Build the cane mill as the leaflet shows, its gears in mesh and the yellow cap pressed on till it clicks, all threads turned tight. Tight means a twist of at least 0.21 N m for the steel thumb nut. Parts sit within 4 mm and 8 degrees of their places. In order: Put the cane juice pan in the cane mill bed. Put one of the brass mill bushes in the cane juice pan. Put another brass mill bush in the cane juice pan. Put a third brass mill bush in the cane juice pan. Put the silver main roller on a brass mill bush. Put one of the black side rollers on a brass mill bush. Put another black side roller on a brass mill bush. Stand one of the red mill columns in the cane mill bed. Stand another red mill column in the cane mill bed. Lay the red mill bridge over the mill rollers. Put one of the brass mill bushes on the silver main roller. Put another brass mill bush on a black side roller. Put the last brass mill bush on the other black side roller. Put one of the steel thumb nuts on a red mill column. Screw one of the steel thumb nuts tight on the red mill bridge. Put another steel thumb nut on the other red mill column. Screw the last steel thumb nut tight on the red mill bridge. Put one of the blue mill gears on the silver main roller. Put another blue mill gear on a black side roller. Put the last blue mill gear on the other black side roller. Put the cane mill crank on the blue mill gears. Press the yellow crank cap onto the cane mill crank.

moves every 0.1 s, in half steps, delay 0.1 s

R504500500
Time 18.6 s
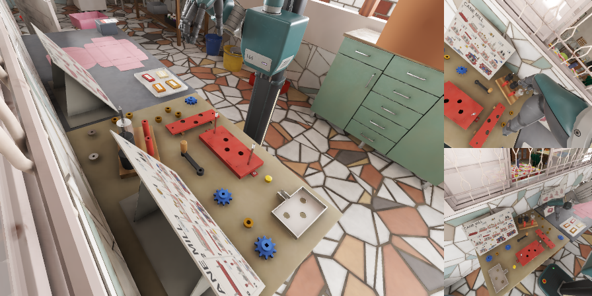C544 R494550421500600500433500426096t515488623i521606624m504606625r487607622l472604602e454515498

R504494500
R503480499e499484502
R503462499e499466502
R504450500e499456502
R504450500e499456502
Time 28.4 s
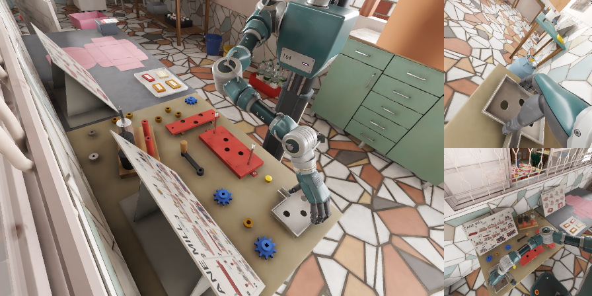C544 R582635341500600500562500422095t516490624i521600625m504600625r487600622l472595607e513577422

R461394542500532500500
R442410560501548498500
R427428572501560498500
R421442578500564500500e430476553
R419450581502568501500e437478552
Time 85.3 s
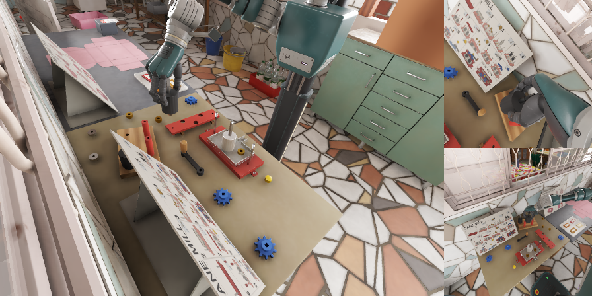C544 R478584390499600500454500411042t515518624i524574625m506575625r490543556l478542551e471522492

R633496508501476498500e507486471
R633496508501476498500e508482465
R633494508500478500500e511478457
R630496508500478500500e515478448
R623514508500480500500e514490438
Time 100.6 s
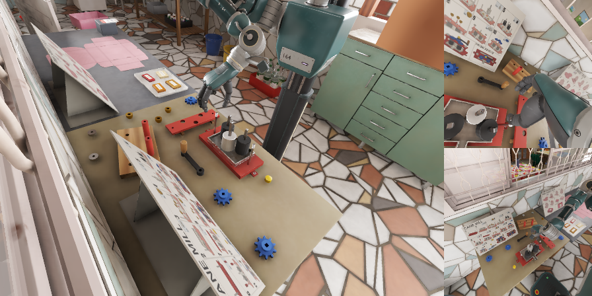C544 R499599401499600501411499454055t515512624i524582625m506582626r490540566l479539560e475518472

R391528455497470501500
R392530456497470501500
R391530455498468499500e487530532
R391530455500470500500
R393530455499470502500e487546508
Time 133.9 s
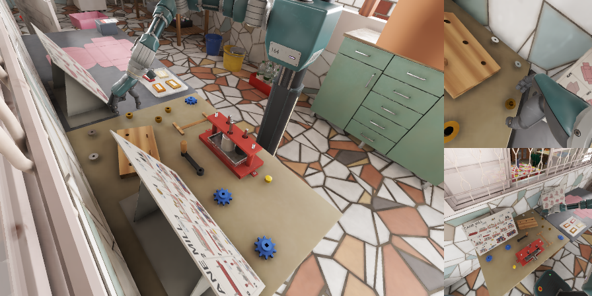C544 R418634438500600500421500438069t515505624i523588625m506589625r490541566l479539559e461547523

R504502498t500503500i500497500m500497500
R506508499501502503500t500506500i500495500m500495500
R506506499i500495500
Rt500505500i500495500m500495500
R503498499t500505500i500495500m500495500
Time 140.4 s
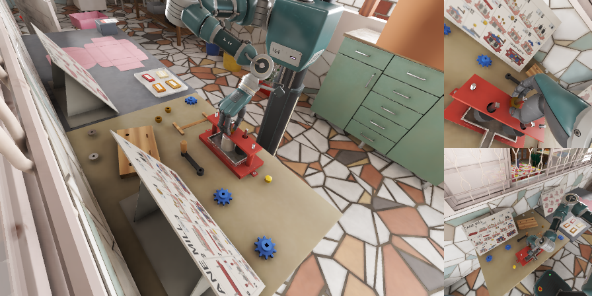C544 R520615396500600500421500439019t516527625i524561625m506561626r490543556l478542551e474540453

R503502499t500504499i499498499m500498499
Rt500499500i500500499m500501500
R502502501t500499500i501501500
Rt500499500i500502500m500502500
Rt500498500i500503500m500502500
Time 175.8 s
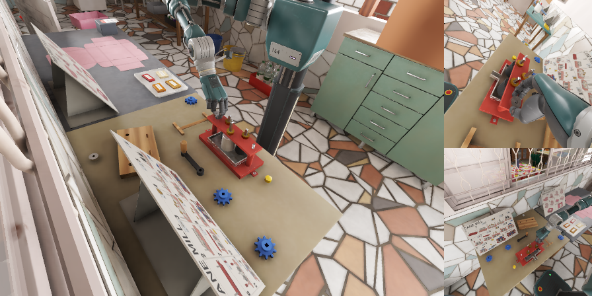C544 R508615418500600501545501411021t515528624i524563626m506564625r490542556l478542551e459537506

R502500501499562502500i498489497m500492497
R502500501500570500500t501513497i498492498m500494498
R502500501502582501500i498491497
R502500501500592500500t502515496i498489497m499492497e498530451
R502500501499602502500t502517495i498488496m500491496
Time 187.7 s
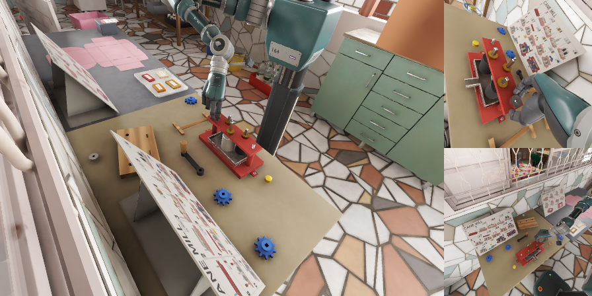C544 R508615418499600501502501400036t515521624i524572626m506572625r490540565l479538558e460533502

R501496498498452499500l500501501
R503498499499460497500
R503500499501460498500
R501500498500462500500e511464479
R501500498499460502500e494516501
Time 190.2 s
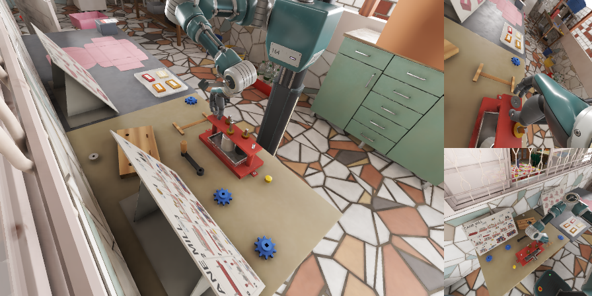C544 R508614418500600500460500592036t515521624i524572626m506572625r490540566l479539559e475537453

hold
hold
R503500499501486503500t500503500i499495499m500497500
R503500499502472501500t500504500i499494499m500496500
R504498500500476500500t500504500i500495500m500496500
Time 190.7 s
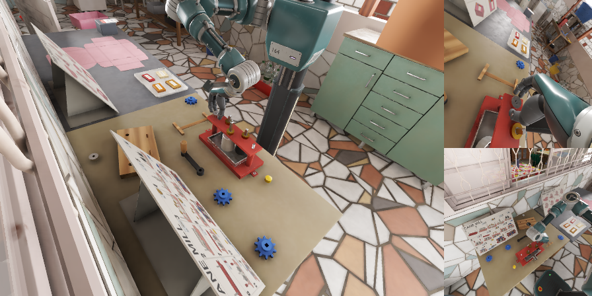C544 R508615418500600501449499586031t515523624i523568625m506570625r490540566l479539559e475536452

Rt500504500i500497500m500496500
R502500501t500503500i500496500m500496500
R502500501500504500500t500503500i500495500m500496500
R503500499500524500500t500502500i500499500m500499500
R503500499500548500500t501509498i499497499m500497499r500500498l500500499e494510506
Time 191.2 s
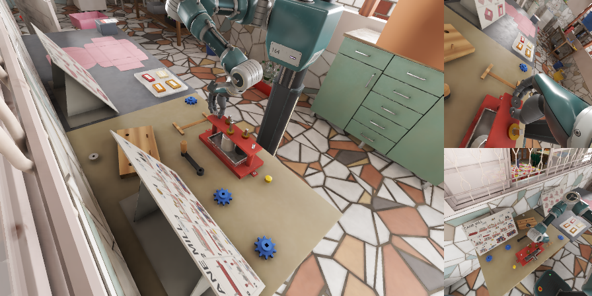C544 R508614418500600500451500587024t514526624i524565626m506566625r490540566l479539559e475537453

R503502499500580500500t502516495i499494497m500494497r500500497l501500497
R503500499500604500500t503518495i499492498m500493497e481514526
R502500501500614500500i499490497m500492497r500500497l501501497
R502498501500616500500r500500497
R502500501498618499500l500500498e463514564
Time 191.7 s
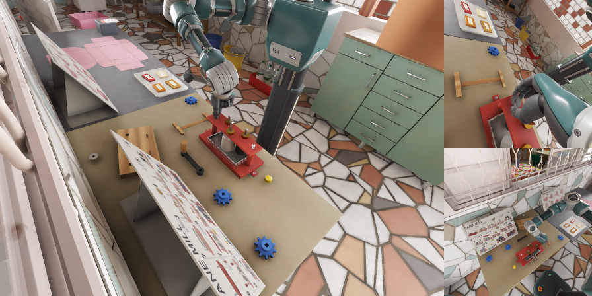C544 R508615418499600500536500593021t514529624i524565625m506565625r490540562l479540556e470541461

R502500501498618499500t504517495r500500497l500500498
R503500499498618499500e463504586
R503500499498616499500r500501497l500501498
R503500499500616500500e472494599
R502500501498618499500
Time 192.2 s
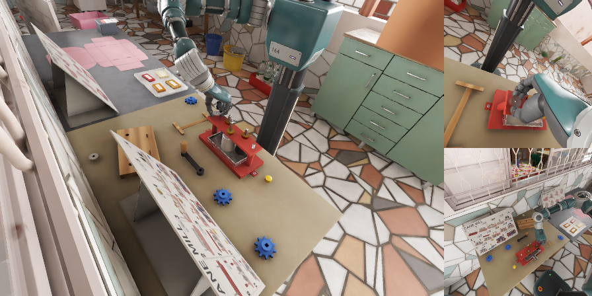C544 R508615418499600501599500516021t514529624i525565625m506564625r490541558l478541553e461541482

R502500501498618499500t504517495r500501498l500501498e485480600
R502500501497614501500
R503500499497592501500
R503500499498568499500r499502499e505460529
R503500499500554500500e510442507
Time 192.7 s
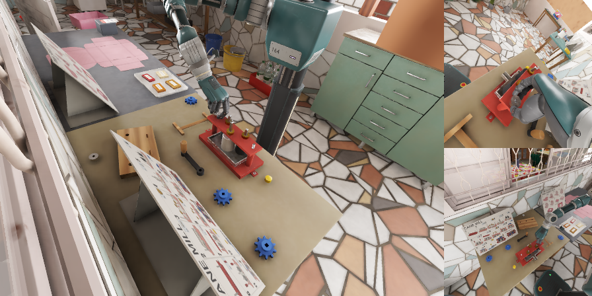C544 R508615418500600501575500434021t515529624i525565625m506564625r490542556l478542551e460533500

R503500499499552502500t503511497i498492498m500496498
R504500500499550502500m500496499
R506500502500546500500t502513497e507474500
R506500502501542498500t502512497e491526521
R504500500499544497500t503513497e483560534
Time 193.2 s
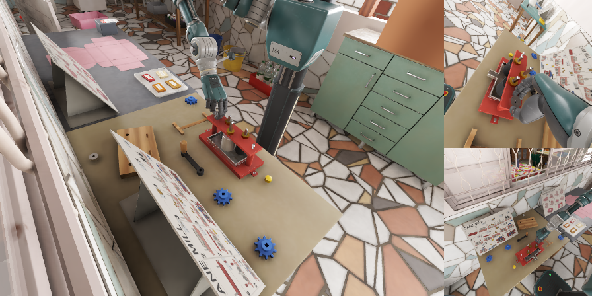C544 R508615418500600501541501409021t514528624i524565625m506564625r490543556l478542551e462524500

R502500501500544500500t504516496m499495498
R503500502499548502500t504517495i498491498m499494498
R504502500502566501500t504518494i498490497
R503500499500584500500t504515496i498491498
R503500499500598500500t504517495i499489497e498540441
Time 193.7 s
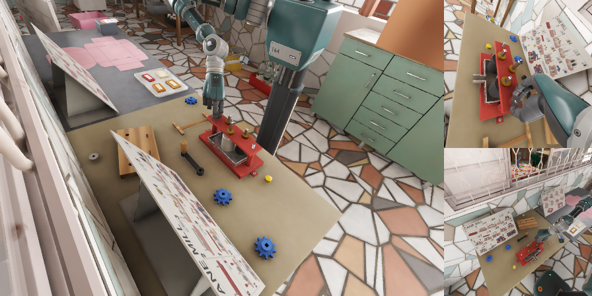C544 R508615418500600501489501401021t515529624i524565625m505564625r490543556l478542551e459538501

R503500499499610502500
R504500498501616503500e513532380
R503500499502618501500t503517495i498490497
R503500499502604501500e530530391
R503500499502582501500
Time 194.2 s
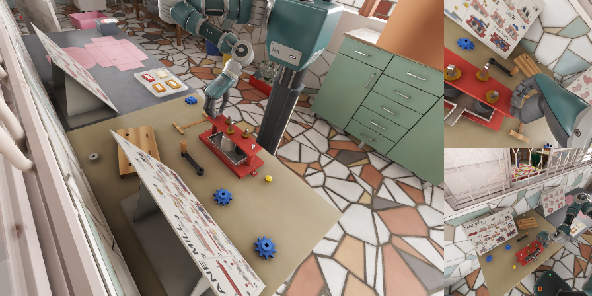C544 R508615418501600500412500453021t515528624i524565625m505563625r490543556l478542551e463547474

R503500499501550503500
R502500501502522501500
Re507470485
Re507466490
Re504472491
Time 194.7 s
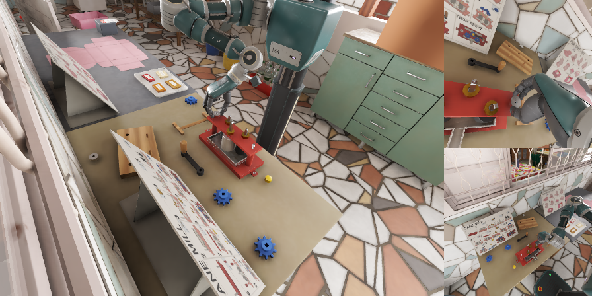C544 R508615418500600499403500474021t515528624i524565625m505563625r490543556l478542551e466548468

Re503476492
Re503476492
R503500499500500500500
R503500499500504500500t502508498i499496499m500497499
R503500499502508501500t500499500i500501500m500501500e504492491
R503500499502508501500e505488489
R503500499502504501500t500499500i500502500m500502500e503490495
R502500501500498500500t501499500i500502500m500502500e502492501
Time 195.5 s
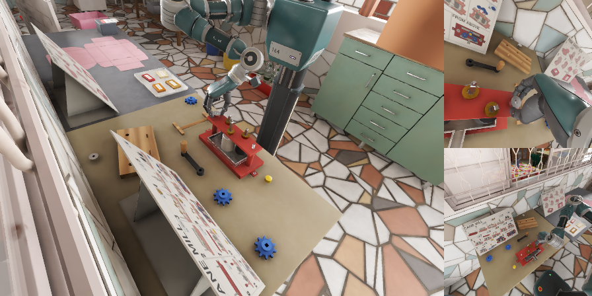C544 R508615418500600500402499478024t514526624i524566625m505565625r490543556l478542551e466547466

R502498501500490500500t501497500i500503500m500503500e497486508
R502498501502474501500t501494500i500505500m500506500r500499502l500499501e490476520
R502500501503454499500m501505500r500498506l501498505
R503500499500428500500t500498500m501504500r500498504l500498504
R502500501500406500500r500499507l501498504
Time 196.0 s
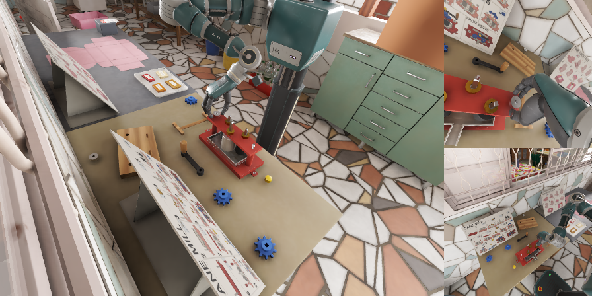C544 R508615418500600501411500455036t515521624i524572625m506571625r490541559l478540554e464542474

R502498501500392500500r500499505l501499504
R503498502500386500500r500499505l501500504
R504498500498388499500r500500502e491474613
R503500499498396499500
R502498497498410499500e506448542
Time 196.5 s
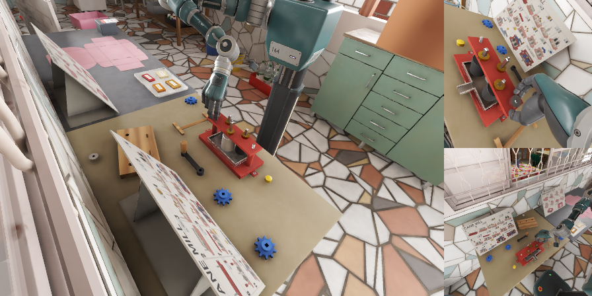C544 R508615418499600501485501401036t515521624i524572625m506572625r490540566l479539559e460535500

R502496497498432499500
R502496497498452499500
R503500499499460497500
R502500501501462498500
R500500500500464500500e514460478
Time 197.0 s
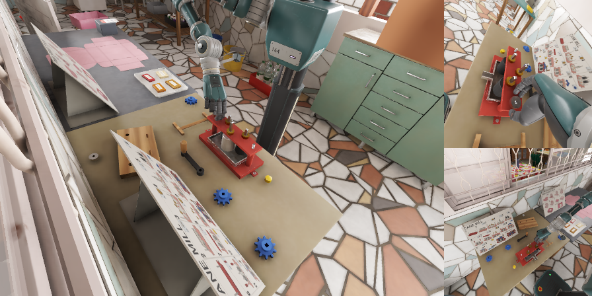C544 R508615418500600500538500407036t515521624i524572625m506572625r490540566l479539559e463521498

R501498498499462502500e499506502
R503500499499456502500
R504500500500452500500
R504500500500450500500
R504500500500448500500
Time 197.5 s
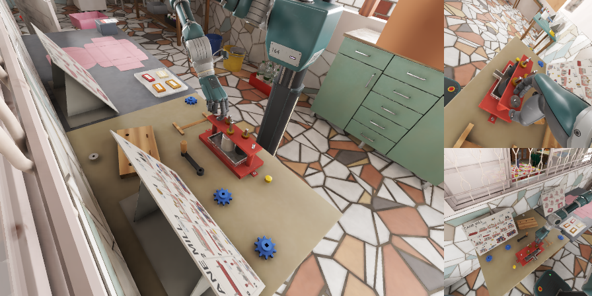C544 R508615418500600500569500428036t515521624i524572625m506572625r490540566l479539559e460530499

R504500500500430500500
R504500500500410500500e497546453
R504500500500394500500
R506498499502388501500e513522406
R504500500502386501500
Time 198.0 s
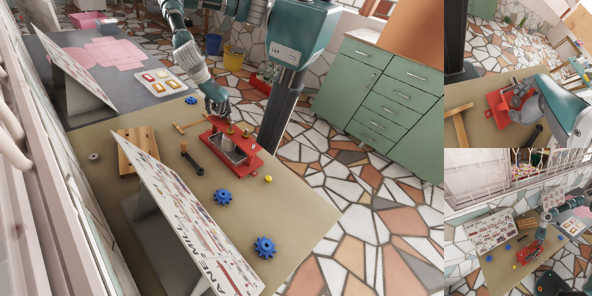C544 R508615418500600500600500494036t515521624i524572625m506572625r490540566l479539559e460540486

R503500499500386500500e527506403
R502502501499386502500
R502498501501386503500e537492414
R502500501501386503500
R503500499500386504500e538484430
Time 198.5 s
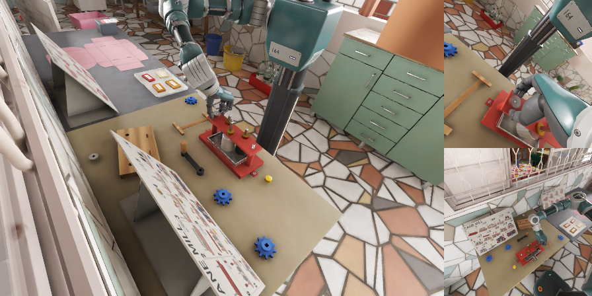C544 R508615418501600500558499582036t515521624i524572625m506572625r490540566l479539559e468541463

R503500499500386504500
R500500500500388504500e534476451
R500500500501404503500
R500498500501430503500
R502498501501460503500
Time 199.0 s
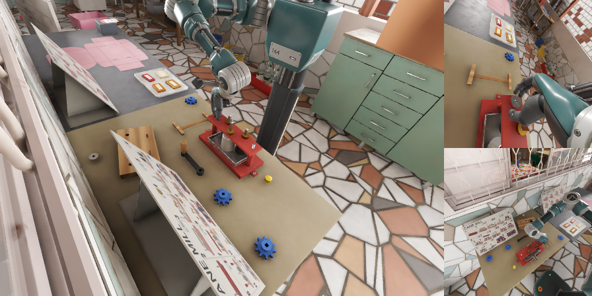C544 R508615418501600501469500595036t515521624i524572625m506572625r490540566l479539559e475537453

R502500501499484502500
hold
hold
R503500499499486502500t500501500i500499500m500499500
R503500499500472500500t500505500i500495500m500495500
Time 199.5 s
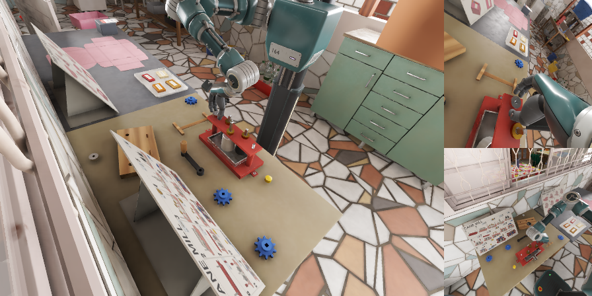C544 R508615418500600500457500590036t515521624i524572625m506572625r490540566l479539559e475536453

R504498500502476501500
R503498499t500504500i500495500m500495500
Rt500504500i500495500m500495500
R503500499500504500500t500504500i500495500m500495500
R502500501498524499500t500499500i500494500m500501500e495504504
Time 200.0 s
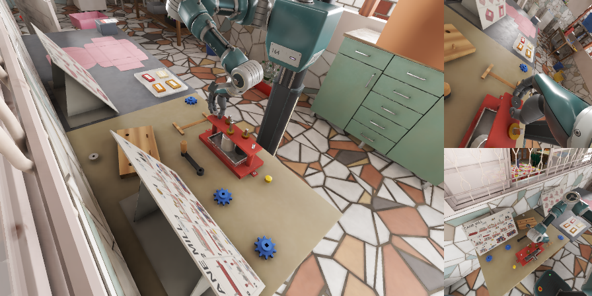C544 R508615418500600501446499584024t515526624i524565626m506566625r490540566l479539559e476536452

R503500499498550499500t501506499i499497499m500497499
R503502499500580500500t502513496i499495497m500494497r500500497l500500498e490512512
R504502500500602500500i499495498
R504500500500614500500t501514496i499494498m499492497r500500497l501500497
R503500499498616499500t501514496i498492498m499491497r500500497e466518552
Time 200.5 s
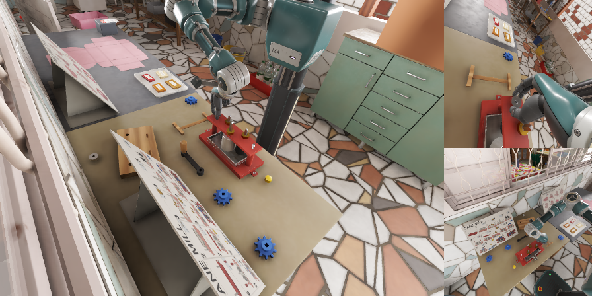C544 R508615418500600500506500600022t516528624i524564625m507566625r490540563l478539557e471540458

R503500499500616500500t501515496l501501498
R503500499500616500500t501516496i498491498m500491497r500500497l500501498e463506576
R504500498498618499500l500500498
R503500499497616501500r500501497l500500498e466502593
R503500499498616499500
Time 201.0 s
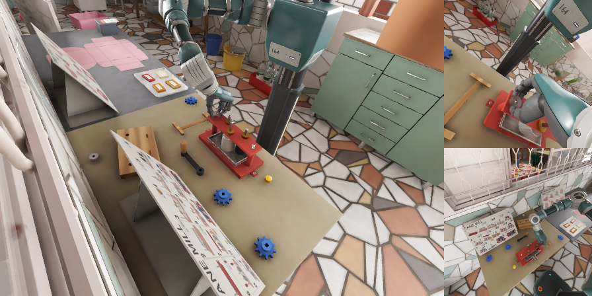C544 R508615418500600500590500545021t516529624i524564626m506566625r490540560l479540554e462541478

R502500497500616500500t500516495r500501498l500501498e478486600
R501500498498618499500
R501500498497612501500r500501498e494466582
R501500498498592499500
R502500497500568500500
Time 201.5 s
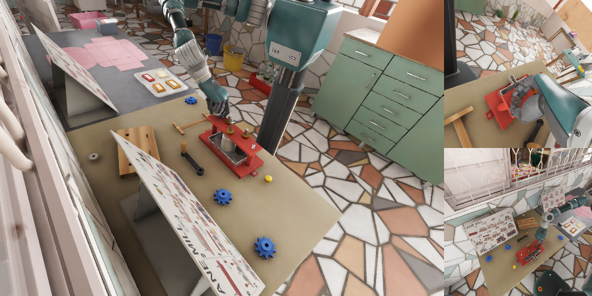C544 R508615418499600501585501448021t516529624i524564626m506566625r490542557l478541552e460535499

R500500496500556500500e509450508
R499500497499552502500
R501500498499550502500e514442493
R503500499499546502500t498516495r500501499l500501499e506480502
R503500499500544500500e493524522
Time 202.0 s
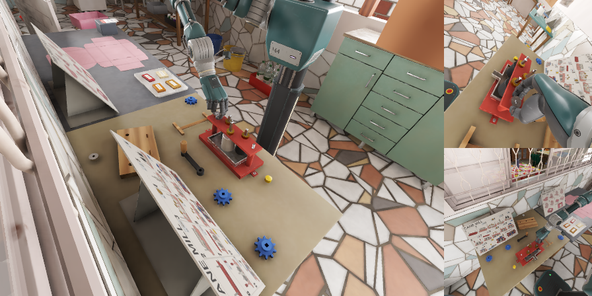C544 R508615418500600500550500414021t516528624i524563626m506565625r490542556l478541551e462523499

R500500500500542500500
R500500500501544503500
R500502500501550503500
R500502500502570501500
R498500499500588500500e495546468
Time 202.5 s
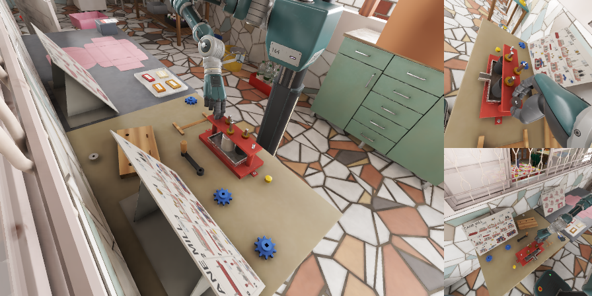C544 R508615418500600500511500401021t514528624i524563626m506565625r490543555l478542551e459536503

R498500499499604502500
R500500500499612502500e509534398
R500500500502616501500
R500500500502616501500t501517495e527532377
R502500501502600501500e529526397
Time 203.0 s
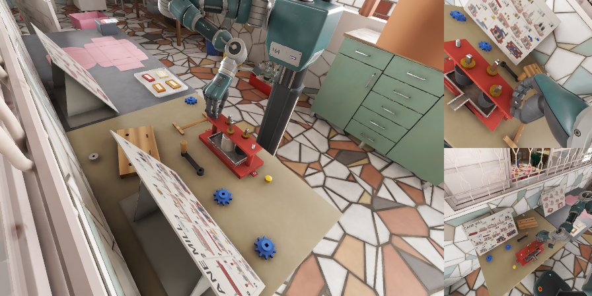C544 R508615417501600500425500434021t514528624i524563626m506565625r490543555l478542551e462545478

R502500504502576501500
R502500504503544502500
hold
hold
R502500504500504500500t501515496i499494498m500493498
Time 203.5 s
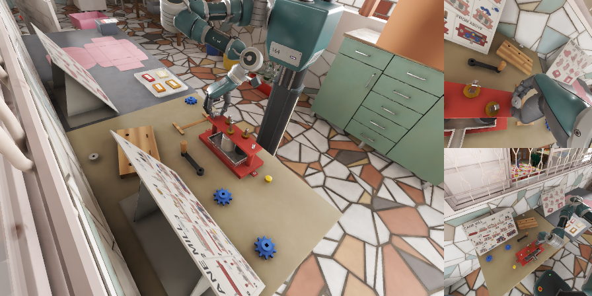C544 R508615417500600500403500475021t514528624i524563625m506565625r490543555l478542551e466549468

R502500504500508500500t500506499i500497499m500497499
Rt499500500i500501500m500501500e509456482
Rt500499500
R503500502503494499500t500499500i499502500m500502500
R503500502503484499500t500498500i499502500m500502500e503428495
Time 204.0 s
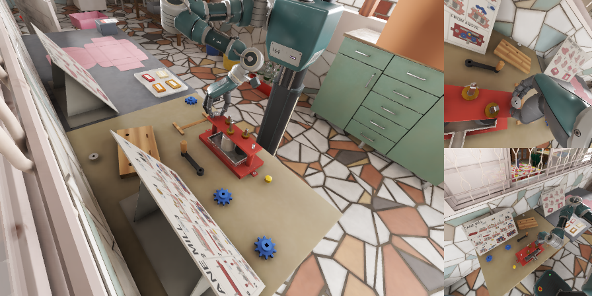C544 R508615418500600499402500478025t515526624i524565626m506566625r490543555l478542551e466549468

R502500501502464501500t500496500i500505500m500504500r500500501
R503498499500444500500t500495500i500508500m500505500r500499502l500499501
R502500501501420498500i500506500r500498506l501498505
R502500501500402500500t500499500r500499504l501497505
R503500499500392500500r500499506l501499506
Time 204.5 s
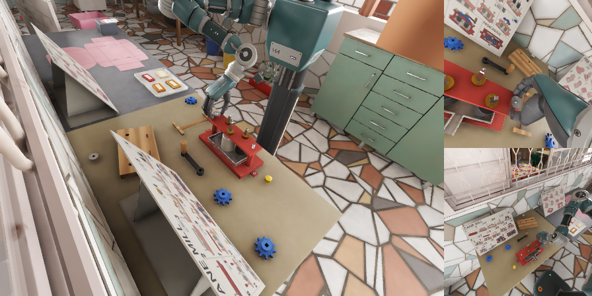C544 R508615418500600501423500436037t514521624i524573626m506572625r490541559l478540554e462538481

R504498500500390500500i500499500r500499505e482478620
R503498499498390499500l500500503e494464601
R503498499498396499500
R502498497498422499500r500500501l500500501
R502498497498450499500
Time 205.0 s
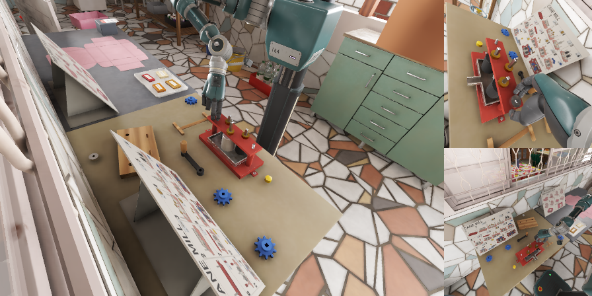C544 R508616418499600501507501400036t514521624i524572626m506572625r490540565l478539559e461528500

R503498499498466499500e512460493
R503498499498472499500
R504500500501472498500
R504500500501472498500
R503498499500472500500e521454471
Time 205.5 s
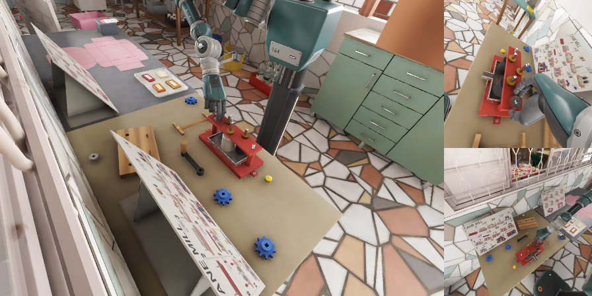C544 R508616418500600501537501407036t514521624i524572626m506572625r490540566l478539559e465516495

R500500500499474502500e509484489
R500502500499472502500
R503500499500470500500
R507500500500468500500
R505500503500468500500e473582535
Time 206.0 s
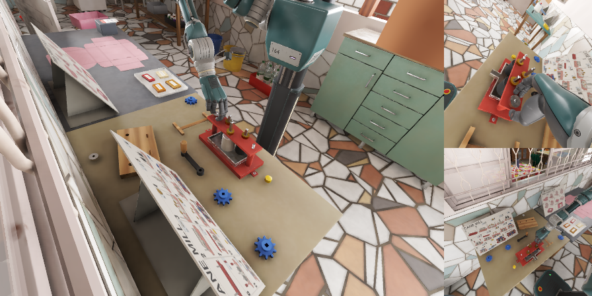C544 R508615417500600500559500419036t514521624i524572626m506572625r490540566l478539559e463521497

R504498500500468500500
R503498499500468500500e486562515
R504500498500466500500e488558507
R503500499500460500500
R503500502500460500500
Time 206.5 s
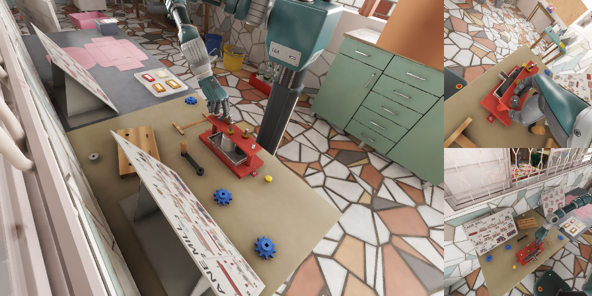C544 R508615418500600500580500440036t514521624i524572626m506572625r490540566l478539559e459536499

R504500500500476500500
R504500500500492500500
R503498499
hold
hold
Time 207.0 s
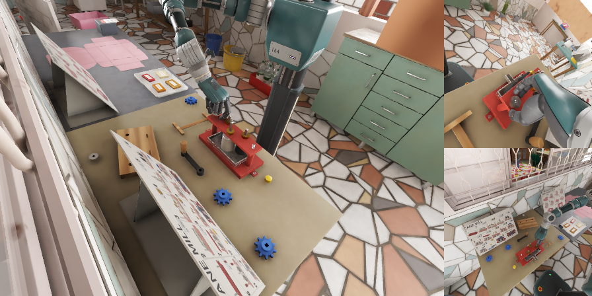C544 R508615418500600500588500453036t514521624i524572626m506572625r490540566l478539559e459538498

R503500499499484502500t501501500i500498500m500499500
R503500499499472502500t501505500i500494500m500495500
R503500499500478500500
Rt500505500i500494500m500495500
R503498502500498500500t500504500i500494500m500495500
R503498502502502501500t500499500i500499500m500495500
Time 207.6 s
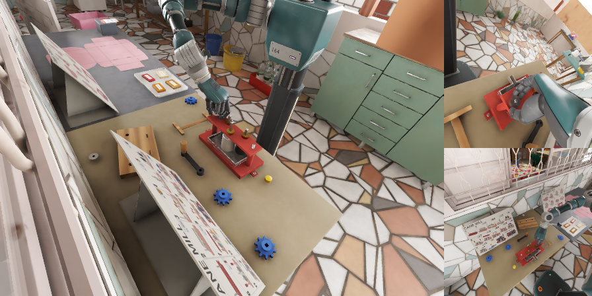C544 R508615417500600500594500465026t515525624i524566626m506567625r490540566l478539559e459540495

R502500501502522501500t500499500m500495500
R502500501500546500500t500506499i499495499m500498499
R502500501500556500500t501513497i499491497m500495497r500500498l500500498
R502500501500558500500t502519495i498488497m500492496r500500497l501500497e504460524
R501500498499556502500t503518495i498488496m499490496e509440508
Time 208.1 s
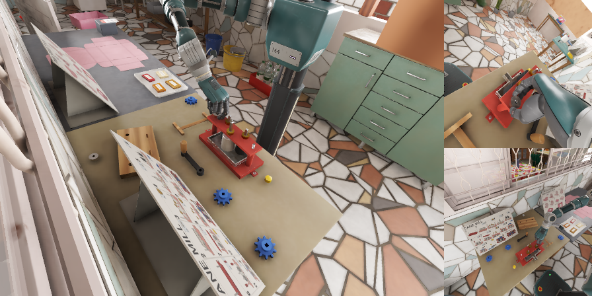C544 R508616418500600501579500439022t514527624i524565626m506565625r490540565l478539558e459535500

R501498498499556502500r500500497l501501498
R502498501500554500500t502515496i498489497m500492497r500500497l501500498e510458499
R503500502500550500500t502513497i498490498m500495498l500500498e499504516
R503500502500550500500r500500497l500500498e489544531
R502498501500550500500t502515496i498490497m500494498l500500498
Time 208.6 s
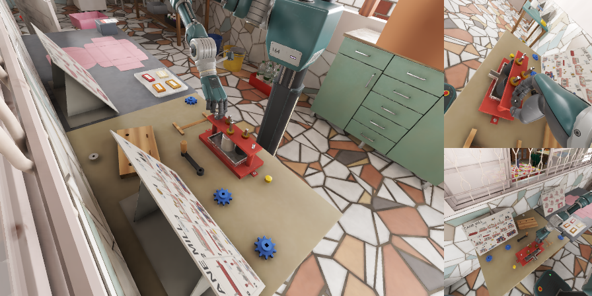C544 R508616418500600501542501409021t514527624i524564626m506563625r491540560l479540554e460530503

R502500501500552500500t503517495i498488496m500493497r500501497l500501498
R503500499500566500500t503517495m500492497l500501498
R503500499500582500500r499501498
R503500499499594502500t502512497i498490497m500494498r499501499l500501499e496538447
R503500499501606503500t502514496i498489497l500501499
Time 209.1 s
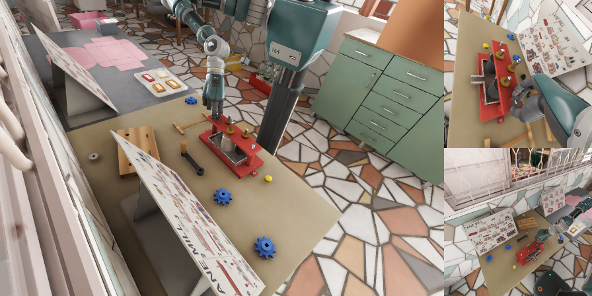C544 R508615418500600500484500401021t515528624i524564626m506564625r490541557l479541552e459542499

R503500499502616501500t502516495i498488496m500493497r500502499e512534382
R503500499500618500500t503518495
R502498501499608502500e529528390
R503498502502586501500e530500410
R504498500503558502500
